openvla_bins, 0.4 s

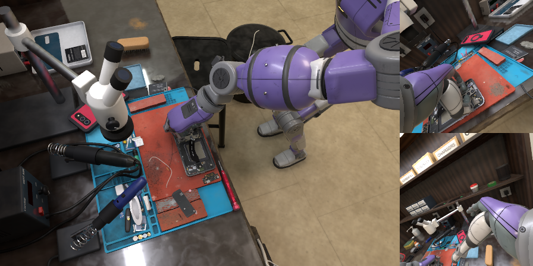R -109 -477 688, 6 100 -4, -98 6 -20, 96, tips 15 -12 123, 21 106 124, 4 106 125, -13 107 122. L -37 -3 775, 2 49 87, 96 -25 12, 6, tips 18 -32 107, 18 -61 108, 6 -44 63, -10 -43 56. Camera 676, 1 -51 -86

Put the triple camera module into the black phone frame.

128 128 128 128 128 128 255 128 128 128 128 128 128 128 128 128 128 128 128 128 128 128 128 128 128 23 128 133 130 127 123 130 128 128 128 128 128 128
